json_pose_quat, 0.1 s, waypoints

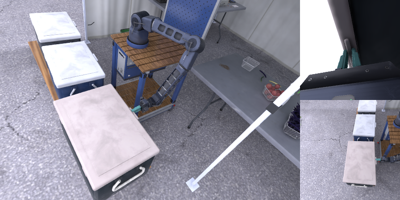R 484 464 361, 99 0 -14, -14 0 -99, 14. Camera 1043 1151 1444, -50 -48 -72, -81 56 18
{"arm": {"position": [0.484, 0.464, 0.361], "rotation": [0.463, -0.534, 0.534, -0.464], "gripper": 0.014}}

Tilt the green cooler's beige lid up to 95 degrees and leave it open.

{"arm": {"position": [0.495, 0.462, 0.361], "rotation": [0.454, -0.534, 0.542, -0.464], "gripper": 0.000}}
